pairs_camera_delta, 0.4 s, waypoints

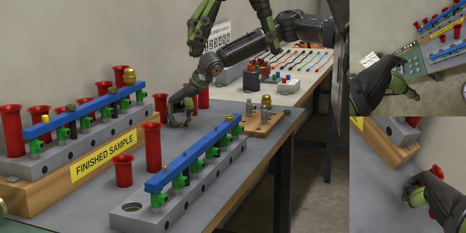R 21 21 1579, 5 95 30, -97 -2 22, 19, tips 15 29 124, 24 61 125, 6 65 125, -10 40 66, -21 39 59. L 93 -105 719, 4 95 30, 97 3 -24, 96, tips 15 12 123, 21 -106 124, 4 -106 125, -13 -107 122, -28 -104 102. Base. Camera 519, -4 -95 -30

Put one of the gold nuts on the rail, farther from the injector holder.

R: position x=-1 y=-15 z=-19 rotation rx=+0.0 ry=-0.9 rz=-0.4 grip=-16 thumb thumb_x=+0 thumb_y=+9 thumb_z=-2 index index_x=-1 index_y=-2 index_z=+0 middle middle_x=+0 middle_y=-5 middle_z=-1 ring ring_x=+0 ring_y=+0 ring_z=-5 little little_x=+0 little_y=+0 little_z=-3 | L: position x=+0 y=+0 z=+0 | base forward=+0 left=+0 turn_left=+0.0
